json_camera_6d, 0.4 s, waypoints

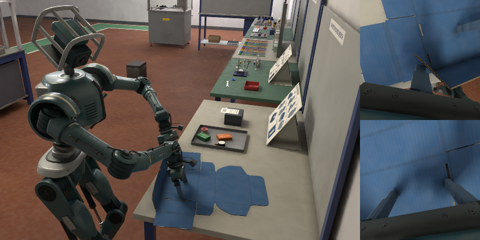R 15 305 1446, 25 89 38, -13 42 -90, 109. L -34 182 1633, 27 96 9, -57 23 -79, 0. Base. Camera 903, 1 -91 -42
{"right": {"position": [0.015, 0.305, 1.446], "rotation": [0.958, -0.179, -0.222, -0.131, 0.418, -0.899], "gripper": 0.109}, "left": {"position": [-0.034, 0.182, 1.633], "rotation": [0.777, -0.167, -0.607, -0.567, 0.233, -0.790], "gripper": 0.000}, "base": [0.000, 0.000, 0.000]}

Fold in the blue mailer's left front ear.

{"right": {"position": [0.013, 0.326, 1.450], "rotation": [0.965, -0.160, -0.207, -0.122, 0.427, -0.896], "gripper": 0.110}, "left": {"position": [-0.015, 0.204, 1.611], "rotation": [0.930, -0.069, -0.361, -0.340, 0.213, -0.916], "gripper": 0.000}, "base": [0.000, 0.001, -0.001]}
